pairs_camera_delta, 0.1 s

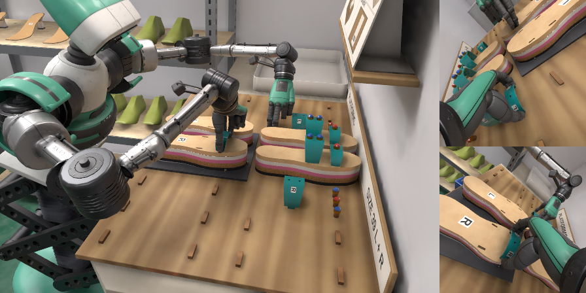R 11 -19 996, 0 86 51, 24 -50 83, 65, tips 15 5 124, 24 85 125, 7 85 125, -10 43 56, -22 41 51. L 171 -74 1198, -1 85 52, 21 -51 84, 65, tips 15 -6 125, 24 -86 126, 7 -86 125, -10 -42 57, -22 -42 51. Base. Camera 581, 0 -86 -51

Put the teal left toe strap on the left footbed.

R: position x=+0 y=+9 z=+4 rotation rx=-0.4 ry=-0.3 rz=+0.5 grip=-15 thumb thumb_x=+2 thumb_y=+23 thumb_z=-1 index index_x=-1 index_y=-11 index_z=+0 middle middle_x=+0 middle_y=-10 middle_z=-1 ring ring_x=+0 ring_y=+0 ring_z=+0 little little_x=+1 little_y=-1 little_z=+1 | L: position x=+1 y=+1 z=+0 rotation rx=+0.0 ry=+0.0 rz=+0.1 grip=-15 thumb thumb_x=+2 thumb_y=-28 thumb_z=-3 index index_x=-1 index_y=+16 index_z=-1 middle middle_x=+0 middle_y=+15 middle_z=-3 ring ring_x=+0 ring_y=-2 ring_z=-1 little little_x=+1 little_y=+1 little_z=+1 | base forward=+0 left=+0 turn_left=+0.0
